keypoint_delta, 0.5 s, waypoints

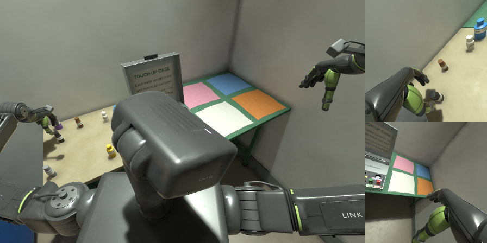R 395 299 440, 0 100 0, 1 0 100, 96, tips 15 -12 123, 21 106 124, 4 106 125, -13 107 122, -28 104 102. L -643 600 607, 0 100 0, 26 0 -96, 48, tips 15 -15 124, 24 -78 126, 7 -78 125, -10 -40 66, -21 -39 59. Base. Camera 1497, 0 68 73, 100 1 0

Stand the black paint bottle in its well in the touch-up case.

L501500500500501505502501496t500500500i500500500m500501500r500500500l500500500 B500500500
